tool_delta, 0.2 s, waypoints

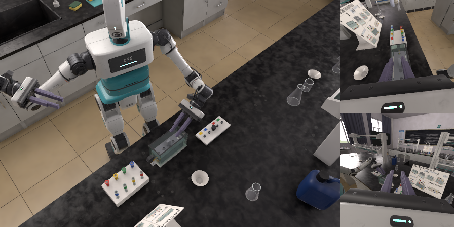R -461 903 760, 96 17 -24, -26 9 -96, 26. L 34 1195 811, -59 58 -57, -70 0 72, 28. Base. Camera 1357, 1 79 62, 100 -1 0

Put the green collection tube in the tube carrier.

R500499501500500500500 L455482418510500492500 B500500500
